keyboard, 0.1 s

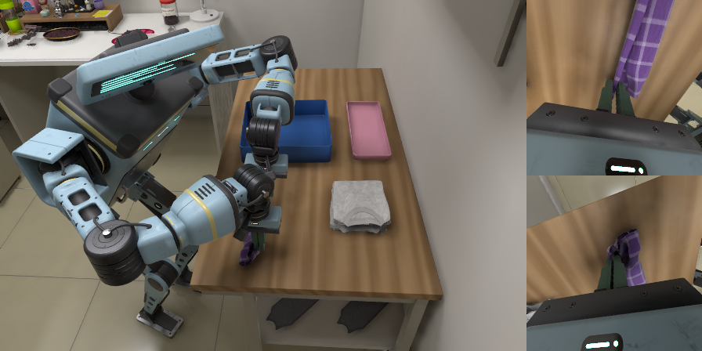R -51 827 663, 1 100 0, -99 1 15, 2. L -28 822 846, 0 100 0, -99 0 10, 8. Base. Camera 874, -3 67 74, 100 5 0

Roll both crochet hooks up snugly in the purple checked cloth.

R> a9 r9 w1 q1 L> a10 r10 w1 x1
